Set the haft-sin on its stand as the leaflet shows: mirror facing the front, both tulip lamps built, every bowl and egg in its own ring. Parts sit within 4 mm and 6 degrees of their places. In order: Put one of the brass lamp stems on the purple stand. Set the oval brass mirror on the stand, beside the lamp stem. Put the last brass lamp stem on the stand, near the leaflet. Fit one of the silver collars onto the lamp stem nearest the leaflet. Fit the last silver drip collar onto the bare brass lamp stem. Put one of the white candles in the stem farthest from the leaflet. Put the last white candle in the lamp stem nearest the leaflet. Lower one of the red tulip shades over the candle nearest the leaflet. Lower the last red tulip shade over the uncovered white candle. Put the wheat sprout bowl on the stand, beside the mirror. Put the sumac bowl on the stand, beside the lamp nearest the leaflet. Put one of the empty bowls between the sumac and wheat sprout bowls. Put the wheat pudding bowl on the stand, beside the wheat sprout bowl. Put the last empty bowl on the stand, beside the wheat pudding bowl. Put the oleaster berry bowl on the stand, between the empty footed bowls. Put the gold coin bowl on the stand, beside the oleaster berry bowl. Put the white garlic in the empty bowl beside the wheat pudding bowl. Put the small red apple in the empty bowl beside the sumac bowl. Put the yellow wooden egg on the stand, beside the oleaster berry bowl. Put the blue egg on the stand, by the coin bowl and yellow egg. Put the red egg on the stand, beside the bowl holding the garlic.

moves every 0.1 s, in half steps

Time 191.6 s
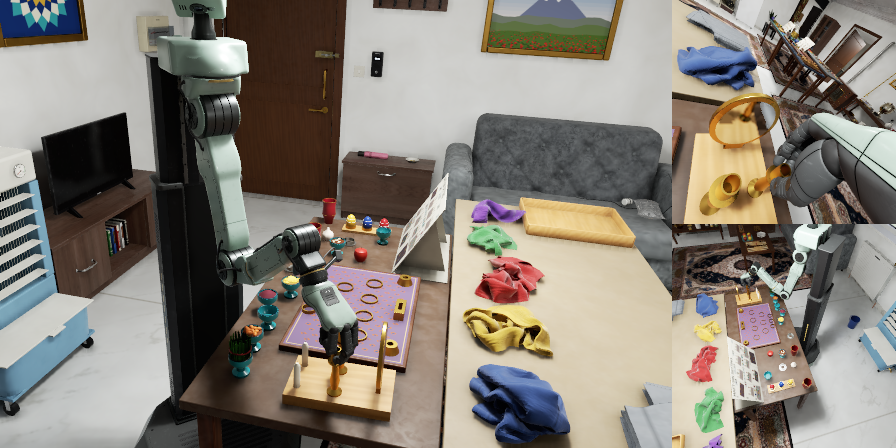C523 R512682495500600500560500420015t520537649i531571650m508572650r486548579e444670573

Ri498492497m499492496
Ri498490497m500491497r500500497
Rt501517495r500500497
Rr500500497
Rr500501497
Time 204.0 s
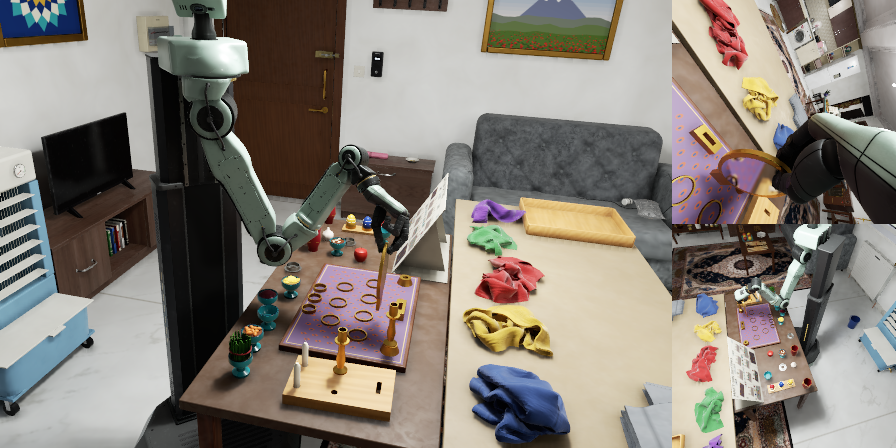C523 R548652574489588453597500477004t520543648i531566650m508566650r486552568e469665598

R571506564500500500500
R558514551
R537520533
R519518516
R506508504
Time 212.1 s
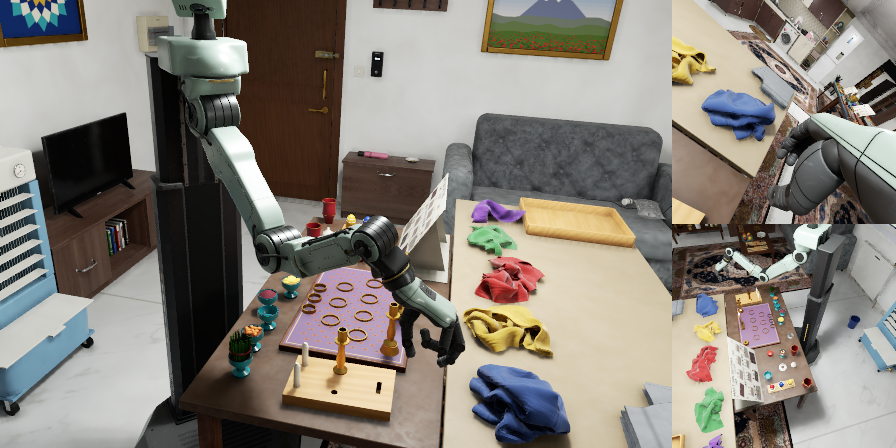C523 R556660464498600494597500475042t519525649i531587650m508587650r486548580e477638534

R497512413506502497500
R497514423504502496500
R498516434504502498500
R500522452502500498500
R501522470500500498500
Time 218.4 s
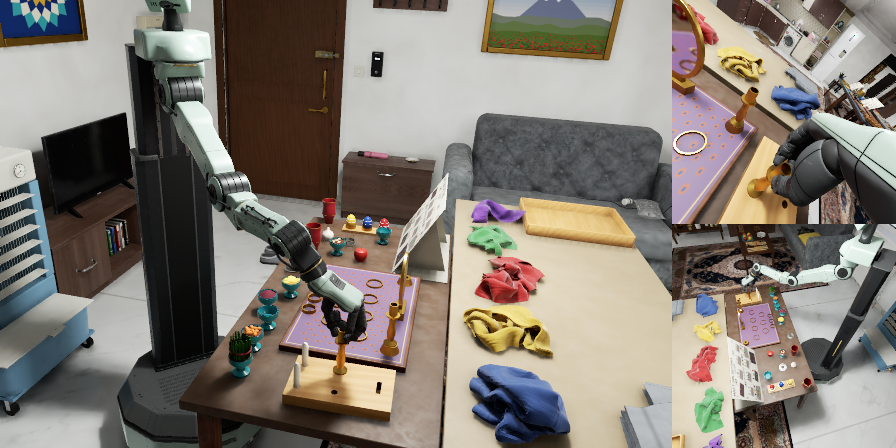C523 R516682514501600499596499473013t520540648i531571650m507572650r486549574e437623589

R500496500
R500478500r500501497
R502456502
R503434506r500501497
R504422518
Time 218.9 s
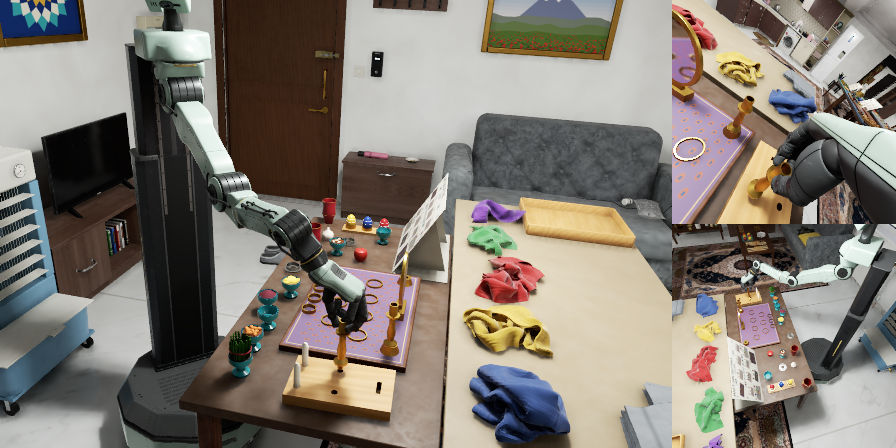C523 R516673515501600499596499474013t520539648i531571650m508572650r486550570e437623590

R508432543
R514452566502498502500r500501499
R520468584
R521478596502498502500
R522488606502496502500
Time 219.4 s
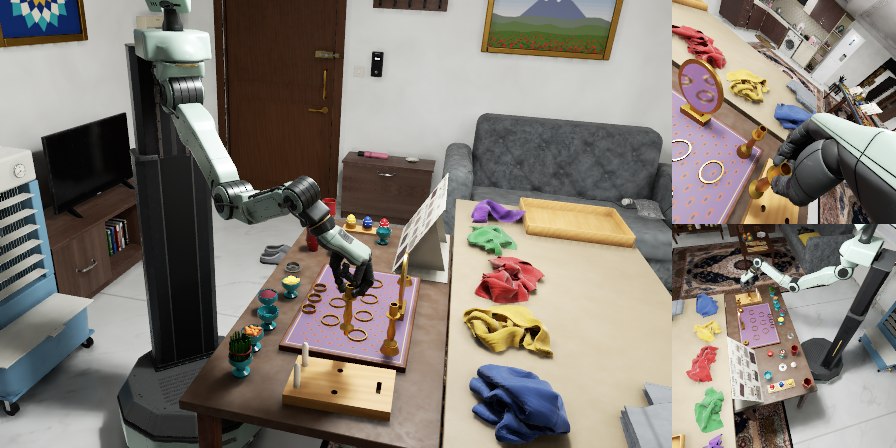C523 R520660534500600499597500474013t519539648i531571650m508572650r486551568e439634600

R524494607
R526498607502496500500
R529500605
R531500603502496502500
R535500604
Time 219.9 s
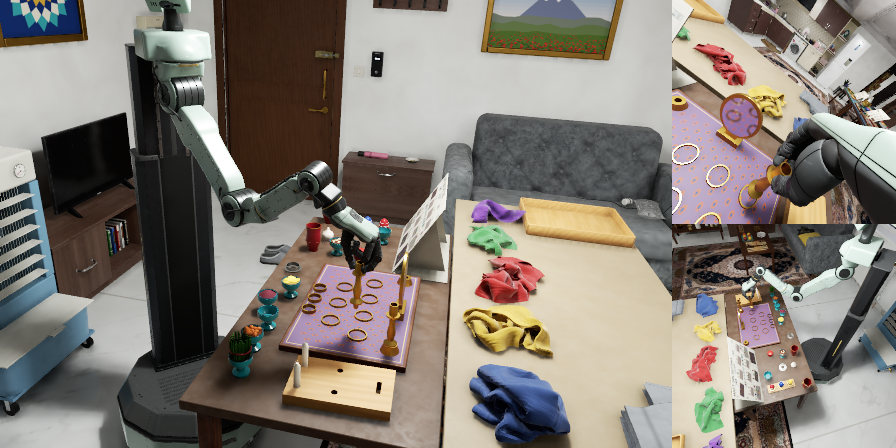C523 R528659563500600499597500477013t519539648i531570650m508572650r486551568e441645615

R541500602502496500500
R543500600
R547500597500498500500
R552498593500496500500
R556498591
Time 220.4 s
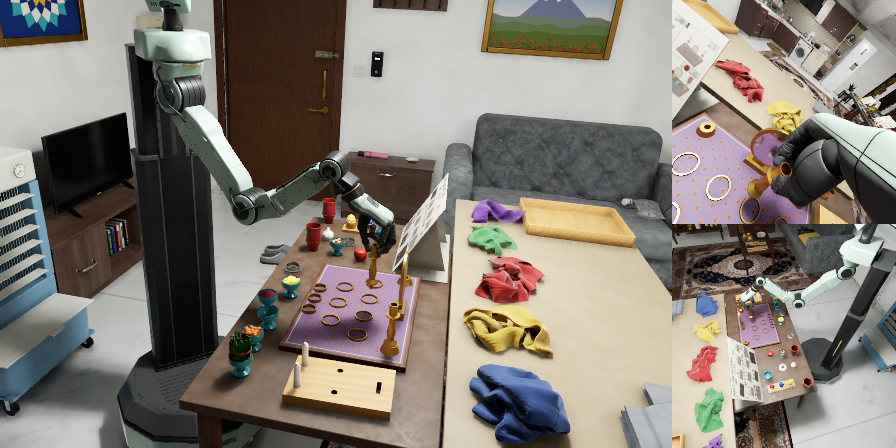C523 R540660590500600499598500480013t519539648i531570650m508572650r486551568e447648629

R558500590502496500500
R562498588
R564498586500498500500
R565502584500496498500
R565506582500496498500
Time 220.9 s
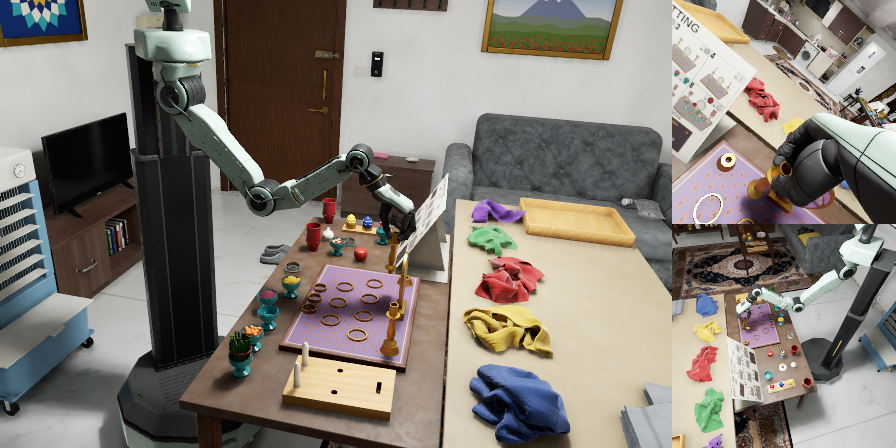C523 R558660615499600500599501483013t519539648i531570650m508572650r486551568e457644639

R563518580
R559532576500498498500
R541540554
R522542528
R507532509
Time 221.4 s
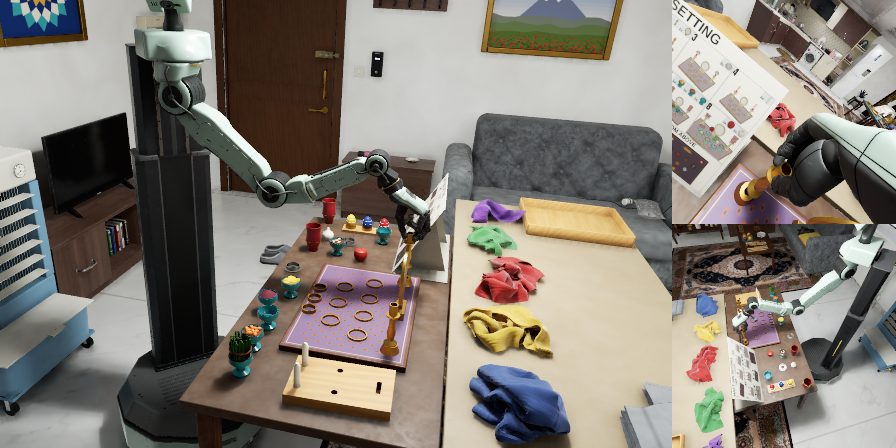C523 R571669631499600500599501485013t519539648i531570650m508572650r486551568e462641648

hold
R498500498
hold
R500500500
hold
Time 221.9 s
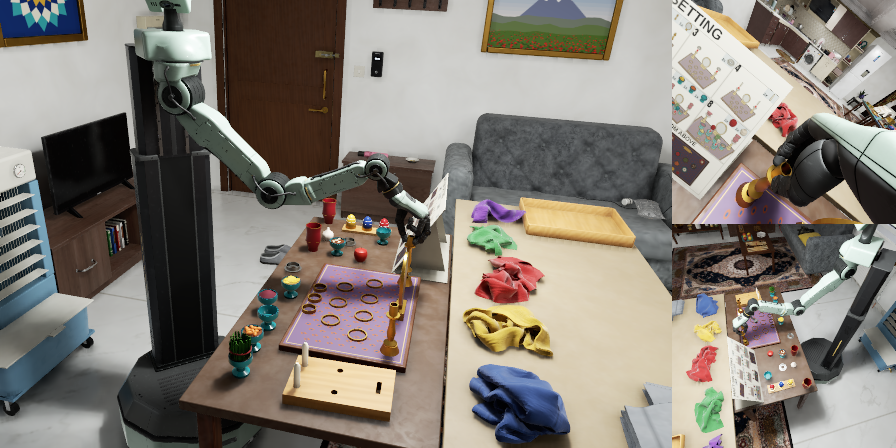C523 R572671632500600500599500485013t519539648i531570650m508572650r486551568e461642648

hold
hold
hold
R498500500
R494502501498500498500
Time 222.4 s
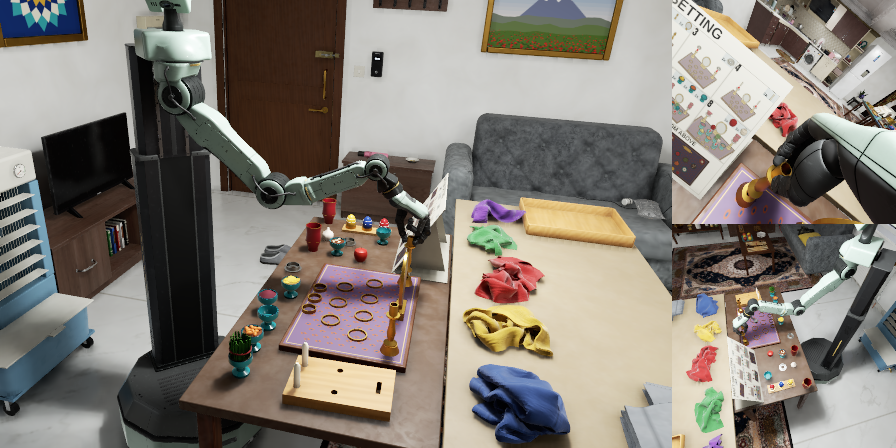C523 R571671632500600500599500485013t519539648i531570650m508572650r486551568e461642648

R492504503498500496500
R494506503
R498508500
R500510500
R500510500
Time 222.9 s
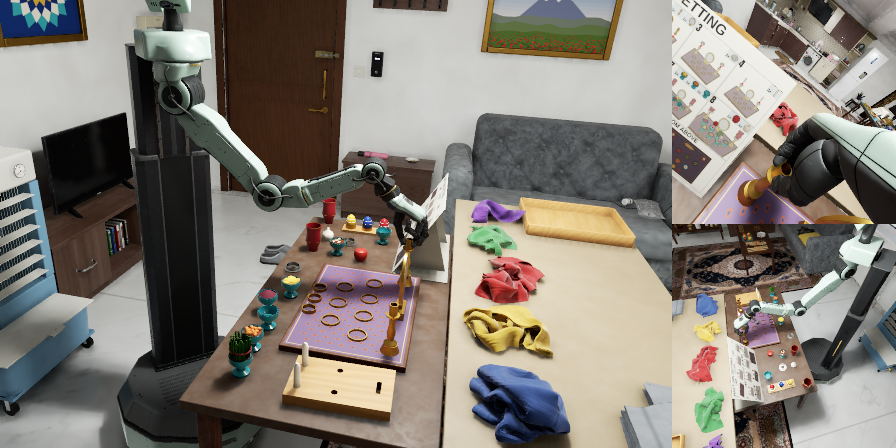C523 R571674632502600499599498485013t519539648i531570650m508572650r486551568e459644649

R500510500
R498510500
R498510500
R500510500
R500510500
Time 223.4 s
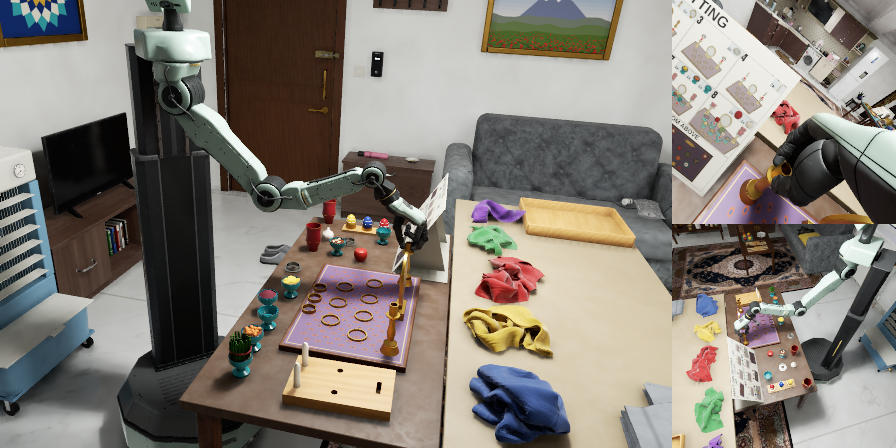C523 R570677632502600499599498485013t519539648i531570650m508572650r486551568e458645649

R500508500i497490496
R498504500
hold
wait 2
R500502500t501511497i499494498m500495498
Rt500502500i500499500m500499500
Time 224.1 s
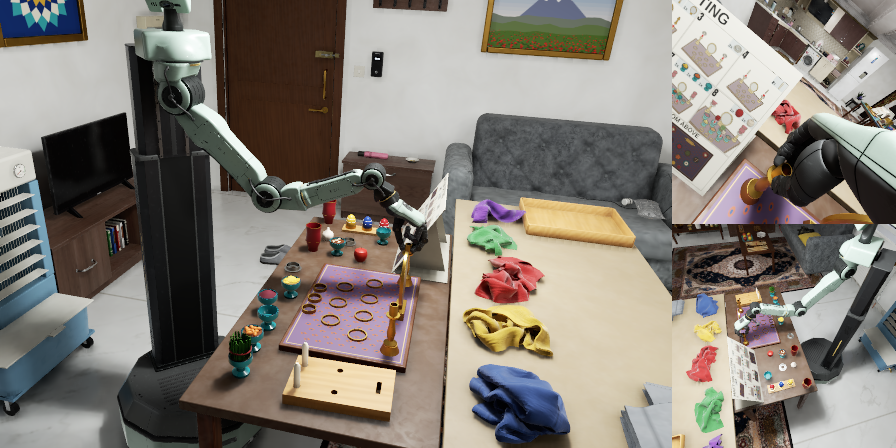C523 R570678632502600499599498485014t519539649i531571650m508572650r486551568e458645649

Rt500499500i500501500m500501500
hold
Rt500499500i500501500m500501500
R500500500i500501500m500501500
R500496500t500496500i500504500m500504500
R500490500t500492500i500510500m500509500r500498505
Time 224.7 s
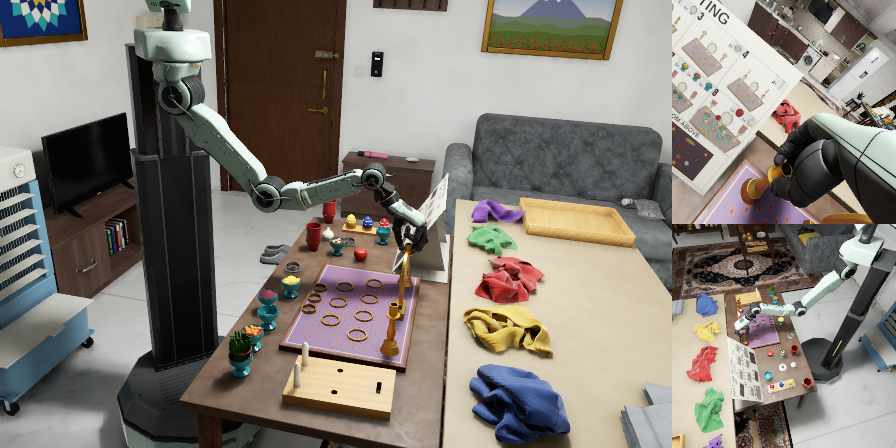C523 R570678632502600499599498485019t519536649i531573650m508575650r486551568e458645649

R500474500t501490500i500513500m500512500r500499506
R500462502t501489500i500513500m500512500r500499506
R495460508t500489500i500511500m500511500r500499507
R488466521500498500500t500489500i500510500m500510500
R476486546500494500500t500488500i500511500m500510500r500499505
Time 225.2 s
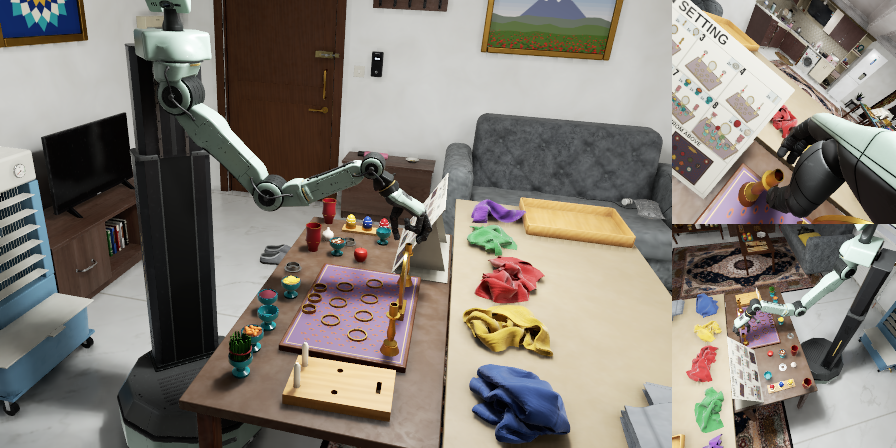C523 R569669634502600499599498485052t519520649i531592650m508592650r486549577e459644649

R463506571500492502500t500492500m500508500
R456522586500492502500
R454530588500492502500
R454536588500492502500
R454536588502492502500
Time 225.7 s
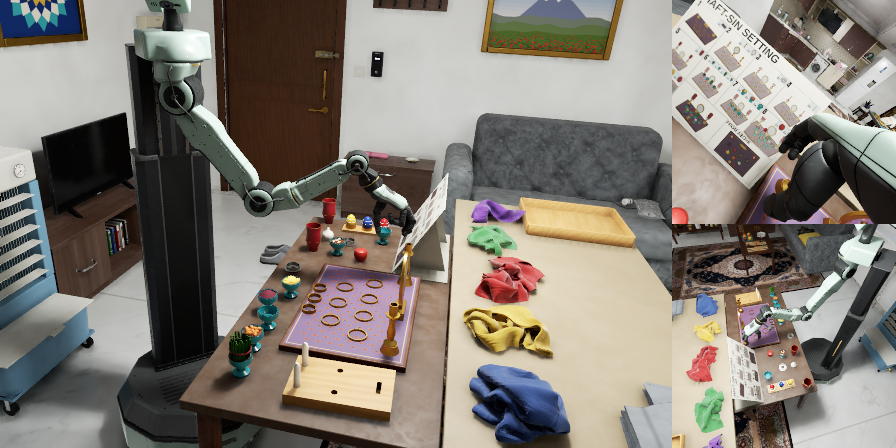C523 R558675657502600499600498493068t519513649i531599650m508600650r486549580e448654659

R454538586502492502500
R454538586500492502500
R454538588500490502500
R456536586500490502500
R456538586502492502500
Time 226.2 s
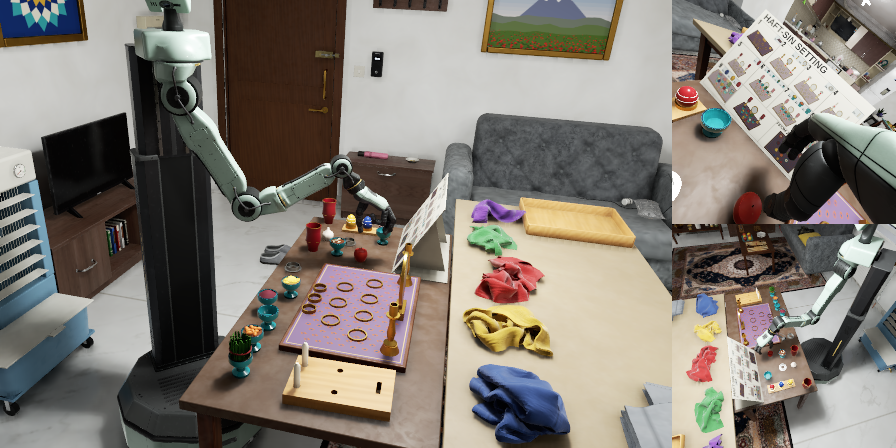C523 R545685681501600499600499501068t519513649i531599650m508600650r486549580e436662668

R454538586502492500500
R454540586500492500500
R456540586500492502500
R456544582502492502500
R459546575502492502500
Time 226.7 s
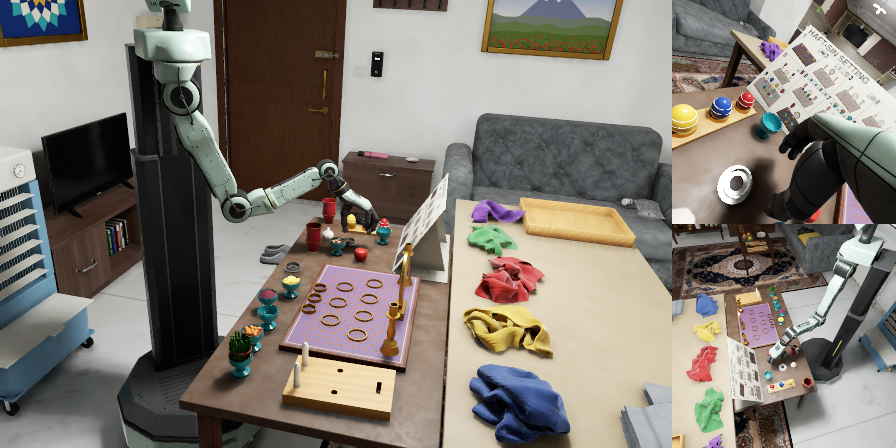C523 R532697705500600499600500508068t519513649i531599650m508600650r486549580e425667674

R471542554502494500500
R483536531
R493520513
hold
hold
